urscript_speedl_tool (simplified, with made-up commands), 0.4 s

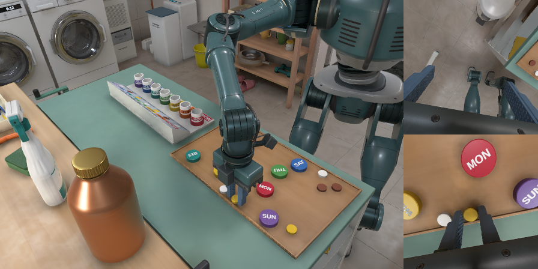R 56 574 488, 1 100 0, 65 -1 -76, 25. L 516 361 411, 0 100 0, -89 0 45, 110. Base. Camera 596, -3 62 79, 100 5 0

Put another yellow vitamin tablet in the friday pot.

right: speedl(in_tool([-0.001, -0.001, 0.000, 0.00, 0.00, 0.00]), a=5)
right: rq_move(210)
left: speedl(in_tool([0.000, 0.000, 0.000, 0.00, 0.00, 0.00]), a=5)
left: rq_move(0)
set_base([0.000, 0.000, 0.000])
